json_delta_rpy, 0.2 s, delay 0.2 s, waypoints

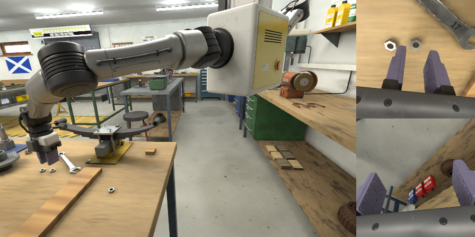R 275 -415 336, 0 0 -100, 0 -100 0, 94. L 419 657 54, 0 0 -100, -88 -47 0, 28. Base. Camera -347 710 383, 70 -65 -30, -69 -72 -4

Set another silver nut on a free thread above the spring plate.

{"right": {"position": {"x": 0.0, "y": -0.2, "z": 0.1}}, "left": {"position": {"x": -0.7, "y": 0.3, "z": -37.8}, "rotation": {"roll": 0.1, "pitch": 0.1, "yaw": -0.4}}, "base": {"forward": 0.3, "left": -0.3, "turn_left": 0.0}}
